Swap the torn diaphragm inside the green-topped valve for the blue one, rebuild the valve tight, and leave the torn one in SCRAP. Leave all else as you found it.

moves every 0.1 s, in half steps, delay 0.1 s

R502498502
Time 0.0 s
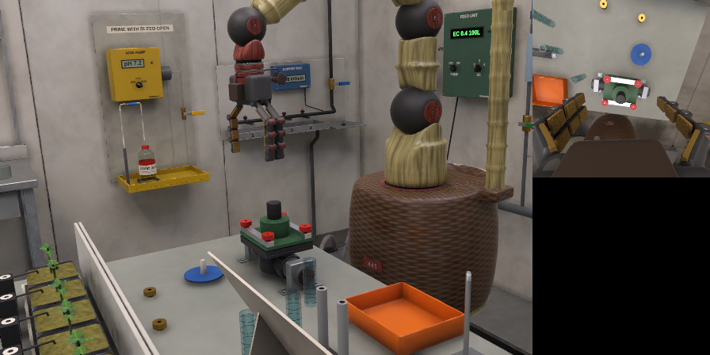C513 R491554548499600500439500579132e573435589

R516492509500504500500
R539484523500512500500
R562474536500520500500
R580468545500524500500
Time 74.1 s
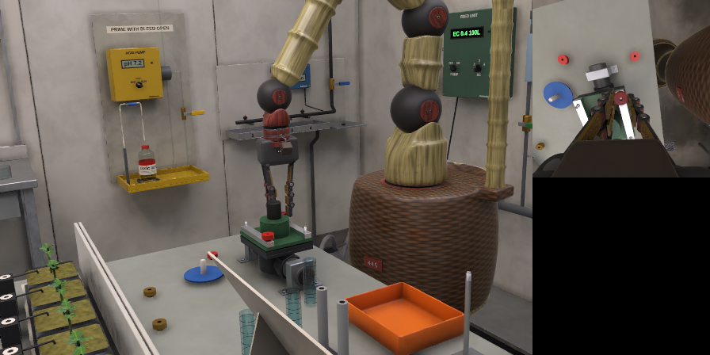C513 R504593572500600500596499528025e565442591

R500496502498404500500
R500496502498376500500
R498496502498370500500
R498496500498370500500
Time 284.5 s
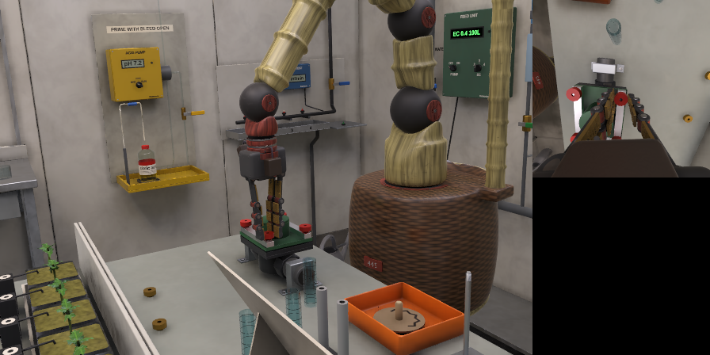C513 R496593535500600500418500443026e556447575

R500496502500500500493
R500496502500500500504
R500496502500510500500
R500496502500550500500
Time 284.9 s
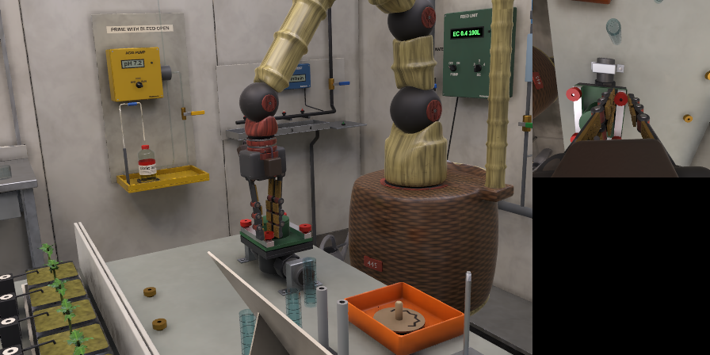C513 R496593535500600500418500443025e556447575

R500496502500596500500
R500496502500622502500
R500496502500628502500
R500496502500630502500
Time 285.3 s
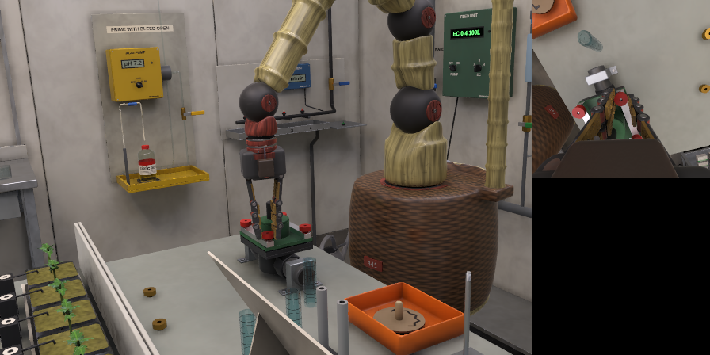C513 R496593535500600500400500494025e556447575

R500496502500630500500
R500496502500630500500
R500496502500630502500
R500496502500630502500
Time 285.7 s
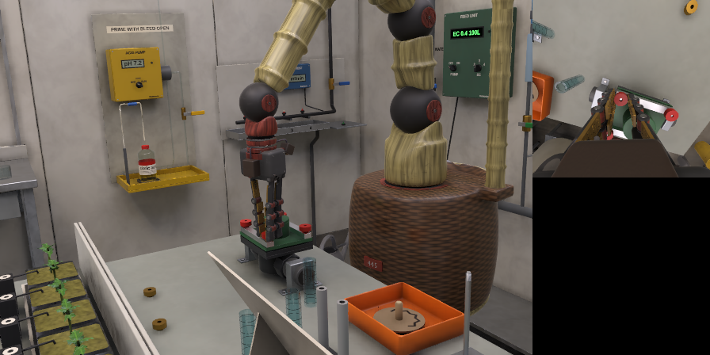C513 R496593535500600500433500574025e556447575

R502496502502630502500
R502496502502630500500
R502496502500628500500
R502496502500628500500
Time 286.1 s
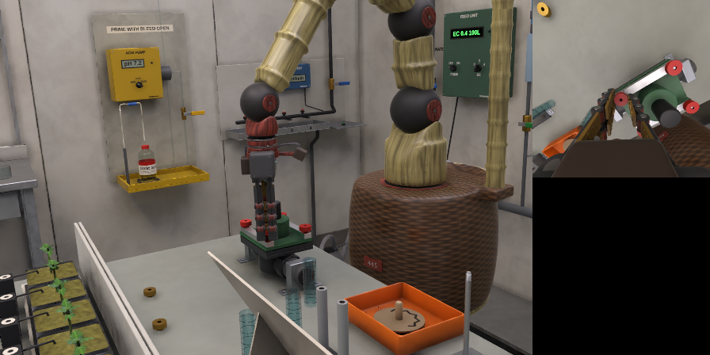C513 R496593535500600500517500599025e556447575

R502496502500630500500
R502496502502630502500
R500496500502630502500
R500496500500630500500
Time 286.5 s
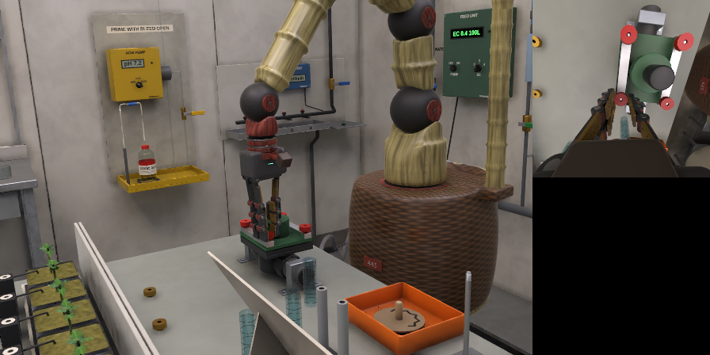C513 R496593535500600500587500549025e556447575

R500496500500630500500
R500496500500630502500
R500496500500620502510
R500496500500580502509
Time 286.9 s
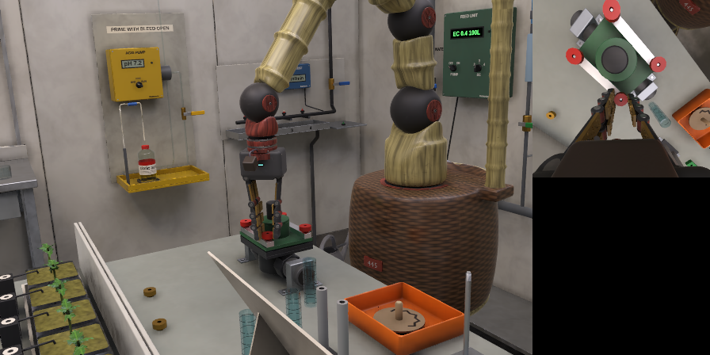C513 R496593535500600500592500462025e556447574

hold
R500496502500506500500
hold
hold
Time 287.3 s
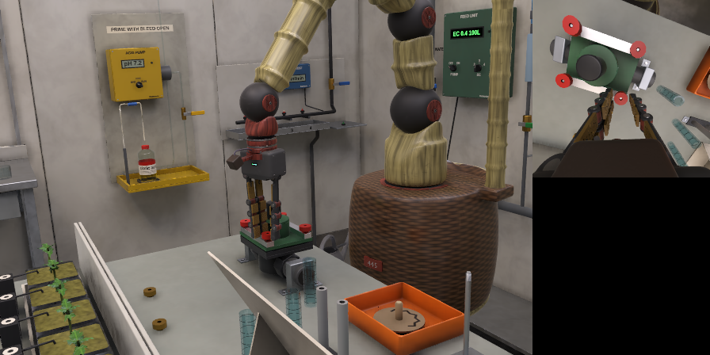C513 R496593535500600500573500432034e556447574

hold
hold
R500498502500450500500
R500498502498400500500
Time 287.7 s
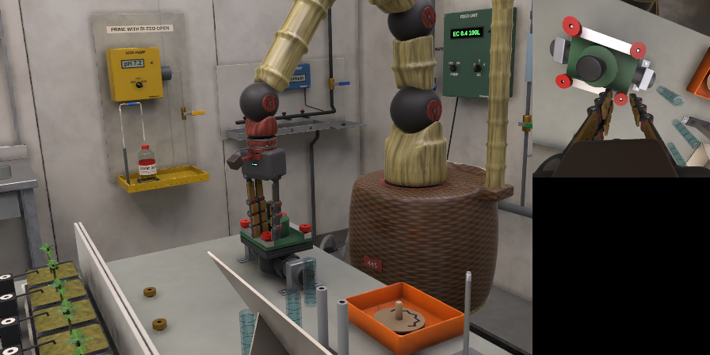C513 R496593535500600500575500433034e556447575

R500498502498372500500
R503496504498372500500
R501496504500372500500
R501496504500370500500
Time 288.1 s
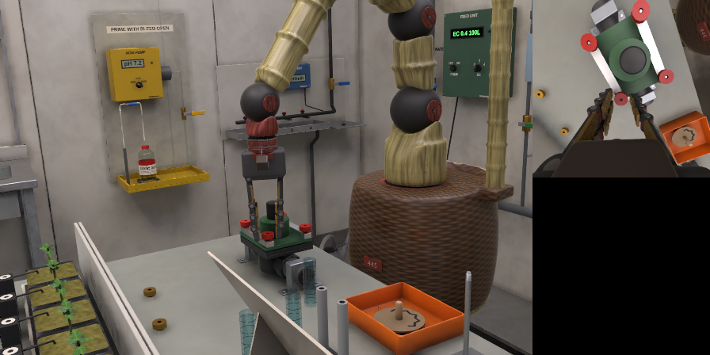C513 R496593535500600500599500513034e556447575

R500498502500370498500
R500498502500370498500
R498498502498372498500
R501496504498372500500
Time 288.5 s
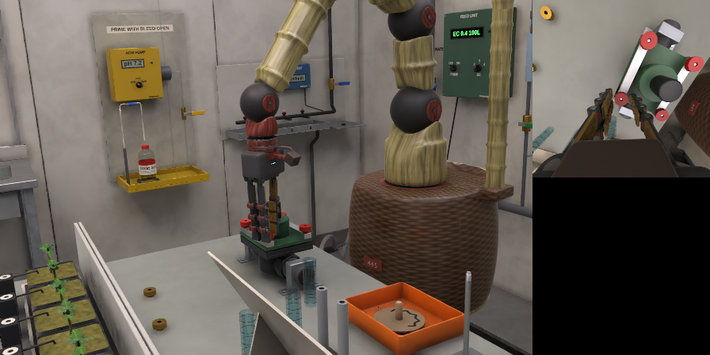C513 R496593535500600500551500586034e556447575

R501496504498370500500
R500496502500370500500
R498498500500370500500
R498498500500370500500
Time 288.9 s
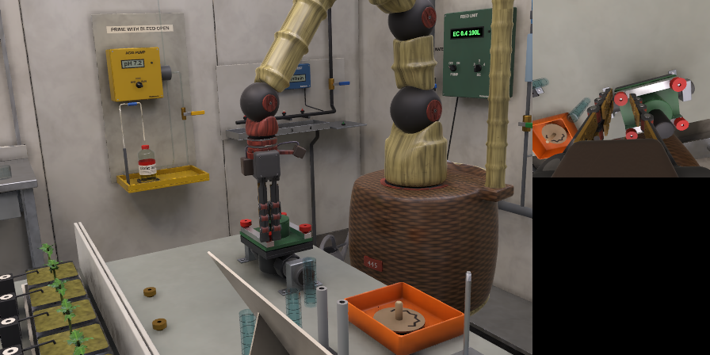C513 R496593535500600500465500594034e556447575

R500498502500370498500
R502496502500372498500
R502496502498372500500
R500498502498372500500
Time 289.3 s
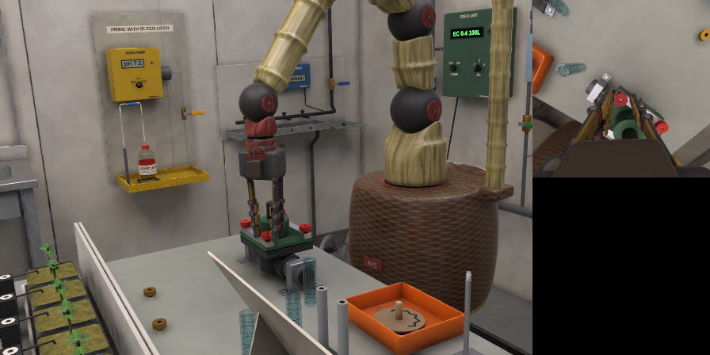C513 R495593535500600500405500531034e556447574

R501498504498370500500
R500498502500378500487
R502496502500420500500
hold
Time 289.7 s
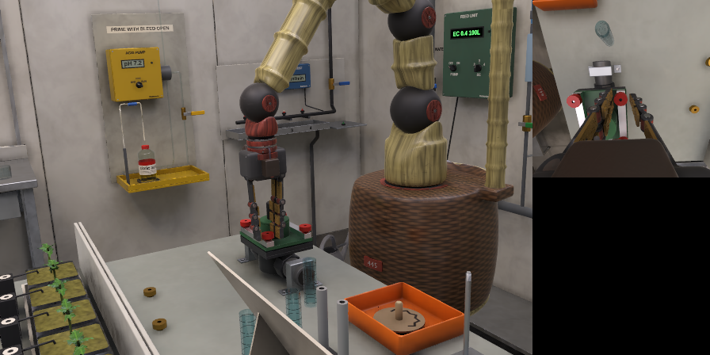C513 R495593535500600500414500449034e556447575

R500496502500494500500
hold
hold
hold
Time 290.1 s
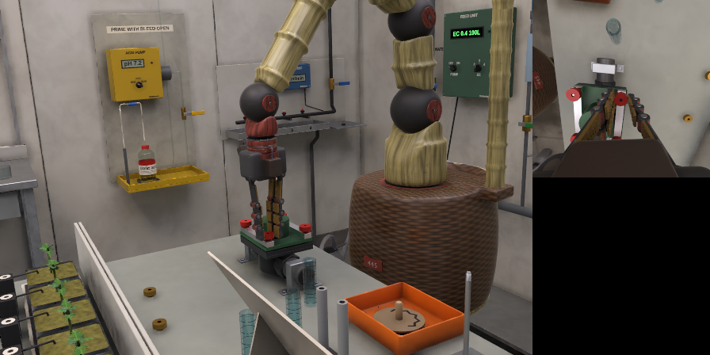C513 R496593535500600500418500443026e556447574

hold
R500498502500500500493
R500498502500500500504
R500498502500508500500
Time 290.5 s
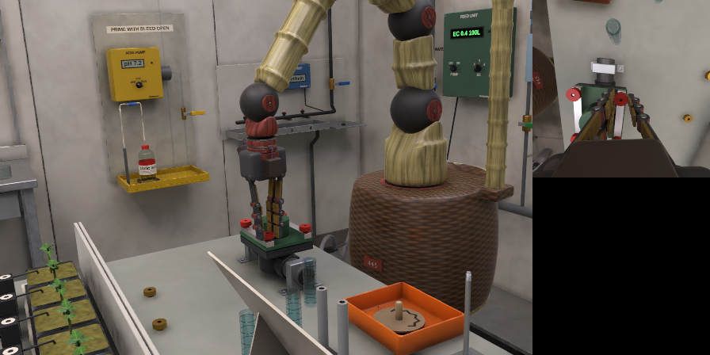C513 R496593535500600500418500443025e556447574

R500498502500550500500
R500498502500596500500
R500498502500624500500
R500498502500630502500
